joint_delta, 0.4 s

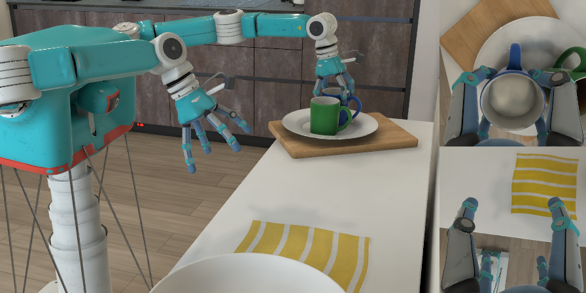R joints 102 68 -81 108 -97 70 13, 554 -222 163, 49 7 -87, -52 -78 -35, 126, tips 0 -72 123, 73 0 123, 0 72 124, -68 0 126. L joints 92 50 -77 44 -85 78 -37, 684 368 101, 25 -2 -97, 62 -76 18, 72, tips 0 39 122, 39 0 123, 0 -46 123, -46 0 123. Torso joints 319. Camera 932 -1160 572, -35 86 -37, 93 36 -2

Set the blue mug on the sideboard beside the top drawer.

R500501500501500500500500t500500500i500500500m500500500r496500497 L525510504502502525500485t500471489i458500480m500545482r544500483
